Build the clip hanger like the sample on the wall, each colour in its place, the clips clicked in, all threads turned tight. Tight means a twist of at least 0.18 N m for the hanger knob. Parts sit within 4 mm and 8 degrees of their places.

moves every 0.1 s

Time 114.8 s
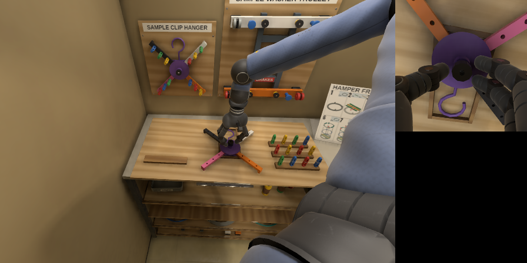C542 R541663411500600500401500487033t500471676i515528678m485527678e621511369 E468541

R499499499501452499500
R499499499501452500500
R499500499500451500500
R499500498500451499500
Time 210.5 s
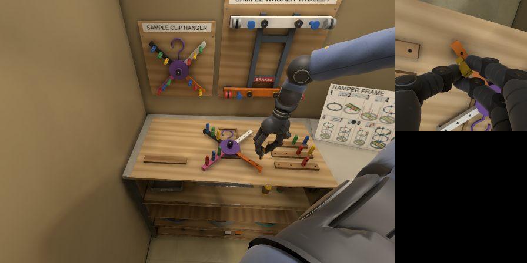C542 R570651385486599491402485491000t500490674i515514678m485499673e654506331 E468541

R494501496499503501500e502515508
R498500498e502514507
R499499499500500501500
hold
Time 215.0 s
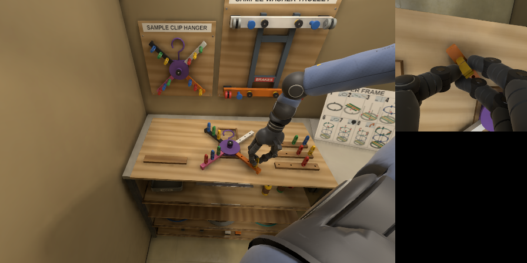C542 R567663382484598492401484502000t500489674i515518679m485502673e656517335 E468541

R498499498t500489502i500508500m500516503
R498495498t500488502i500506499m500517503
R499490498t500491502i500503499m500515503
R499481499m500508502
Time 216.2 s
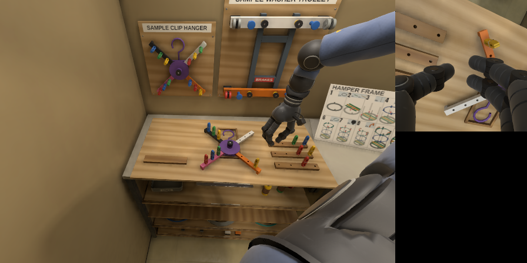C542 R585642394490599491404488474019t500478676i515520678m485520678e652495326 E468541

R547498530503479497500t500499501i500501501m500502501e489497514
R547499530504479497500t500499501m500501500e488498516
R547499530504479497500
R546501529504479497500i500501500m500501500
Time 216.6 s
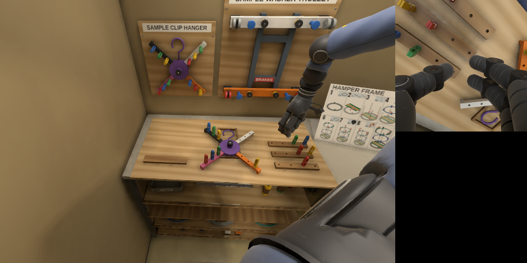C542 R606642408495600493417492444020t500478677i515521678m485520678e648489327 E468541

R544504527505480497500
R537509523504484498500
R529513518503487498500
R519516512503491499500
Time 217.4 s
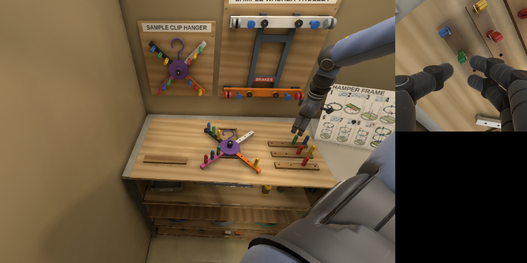C542 R624652419499600498435498424021t500477677i515521678m485521678e646493332 E468541

hold
hold
R498505499500500500500
R498512499e499525521
R498520499
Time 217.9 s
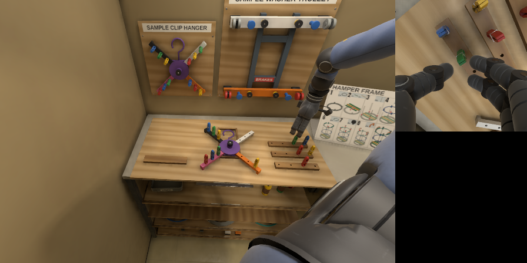C542 R623655419499600498435498424021t500477677i515521678m485521678e647495334 E468541

R499524499t500505500i500496500m500496500
R499521498i500495500m500495500
R500514498t500505500i500495500m500495500
R499506499t500505500i500495500m500495500
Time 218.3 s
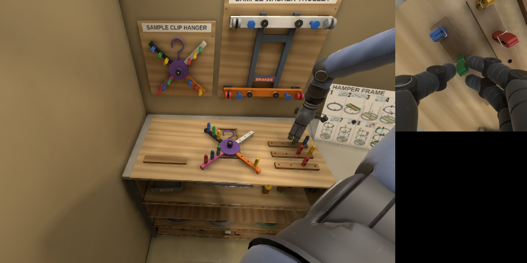C542 R623664419499600498434498424012t500482677i515517678m485517678e647501336 E468541

Rt500505500i500495500m500495500
R499499498500500499500t500505500i500495500m500495500
R499498498t500501500i500499500m500495500
R499494499500500500500m500495500
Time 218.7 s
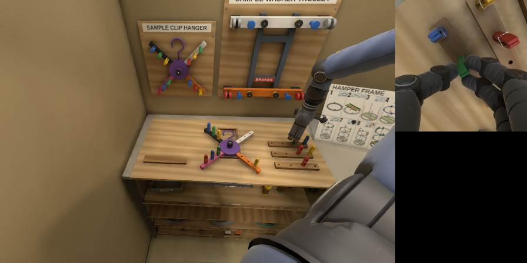C542 R623665419500600498434498425004t500486677i515514679m485511678e648502337 E468541

R499489500t500507497i500494497m500496498
R495482500500498500500t500520491i500483493m500488494
R490478501500496500500t500530483i500475488m500481489
R481476505499493500500t500531482i500471486m500481490
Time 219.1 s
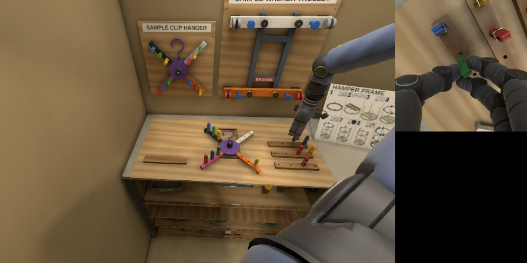C542 R621658419499600498436498423000t500491675i515515679m485502674e646498335 E468541

R471478508498490500500t500528483i500469485
R463486510497487501500e487519529
R460493511497486501500e484523534
R460496511497486500500
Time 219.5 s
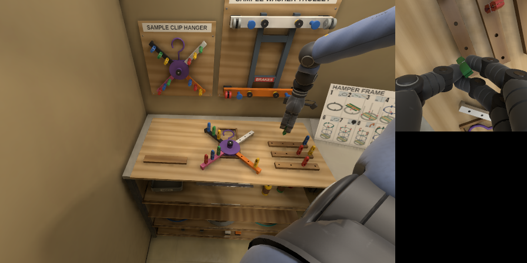C542 R609652424499600495449495414000t500491675i515515679m485500673e642498342 E468541

R461497511497486500500
R461498511498486500500
R460499511498485500500
R458499511498485500500
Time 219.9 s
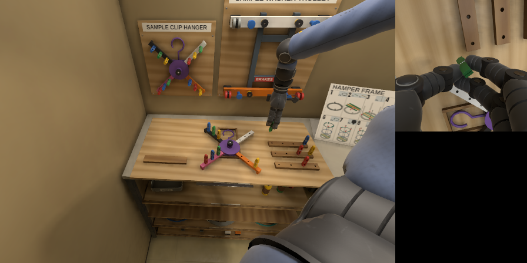C542 R593651429502600491468492406000t500491675i515515679m485500673e629497354 E468541

R457500511497485500500
R459501510497485500500
R463502509498487500500
R473501506499491501500
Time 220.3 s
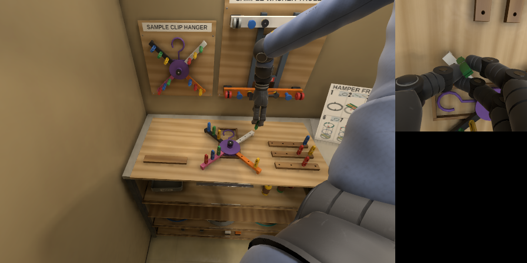C542 R576652434505599486490487401000t500491675i515515679m485500673e612494366 E468541

R483500504500494501500
R493500500
R497499499t500527485i500468484
hold
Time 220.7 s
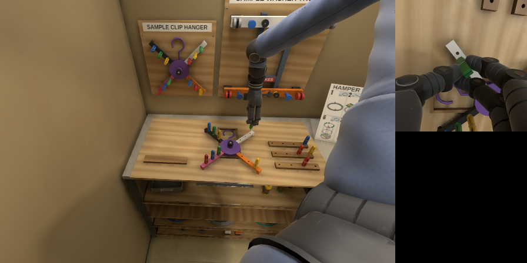C542 R569652436506599486497486401000t500491675i515515679m485500673e607493368 E468541

R500499499500500500500
hold
R501502498
R502506498
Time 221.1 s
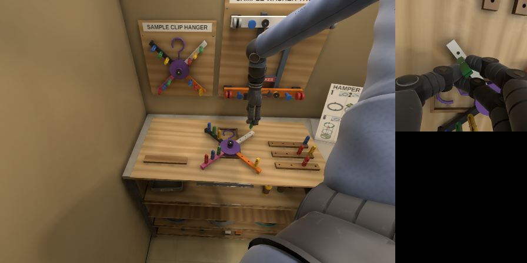C542 R569652437506599486498486401000t500491675i515515679m485500673e607494368 E468541

R503512498501499500500
R503516499
R502517499
R500517498
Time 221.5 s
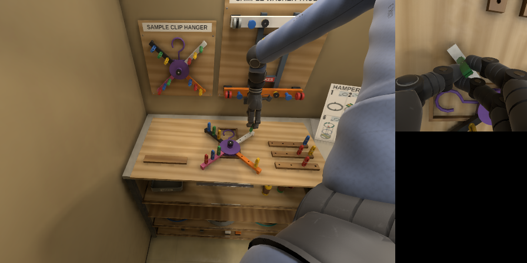C542 R571658437506599487499487401000t500491675i515515679m485500673e607497371 E468541

R499515498
R499513498
R500512498
R501514498t500529482i500470486
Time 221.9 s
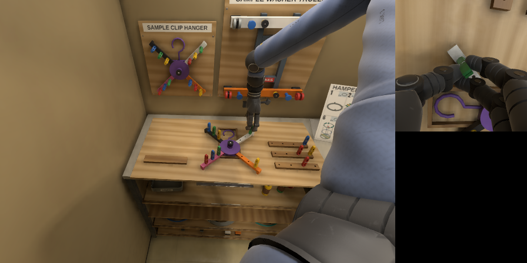C542 R571663438506599487499487401000t500492675i515515678m485500673e606500373 E468541

R501514498
hold
hold
hold
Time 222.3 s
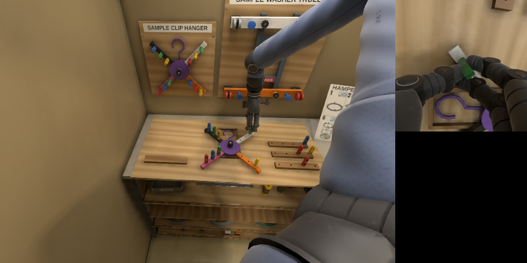C542 R571664439506599487499487401000t500494673i515516678m485501674e605500374 E468541

R501507496t500526484
R501502496
R501497496
R500493496
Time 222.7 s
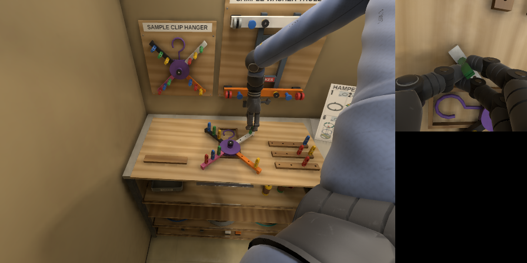C542 R571663438506599487499487401000t500493674i515516679m485501674e606499373 E468541

R500493496
hold
hold
hold
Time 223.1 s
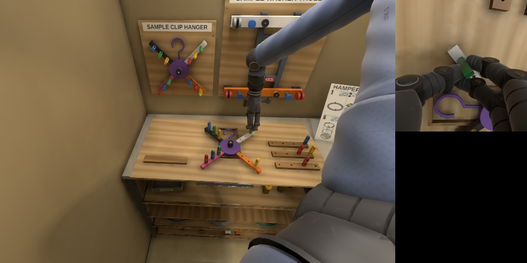C542 R571661437506599487499487401000t500493674i515516679m485500673e607498371 E468541

hold
R500502498t500521488i500477490m500489494
R500504498t500507496i500492497m500496498
R500503498t500499500i500501500m500501500
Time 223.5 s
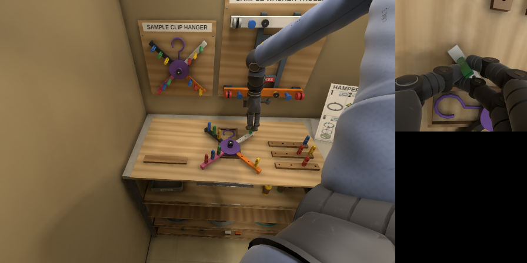C542 R571663437506599487499487401000t500491674i515516679m485501674e607499372 E468541

R500501497t500498500i500502500m500502500
Rt500498500i500503500m500504500
R500499496t500497500i500504500m500505501
R501495496t500487501i500509499m500516503
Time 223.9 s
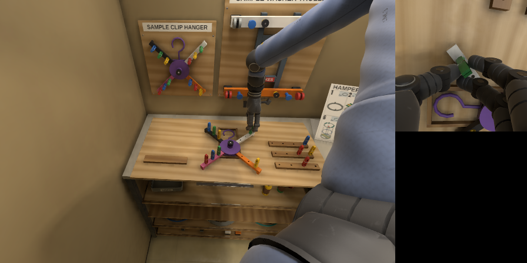C542 R571662436506599487499487401003t500487675i515520679m485505674e607499372 E468541

R501490497t500485501i500506499m500516503
R500482498t500485501i500502499m500514503
R501475498500501500500t500496501m500508502
R506471494500502500500t500501501
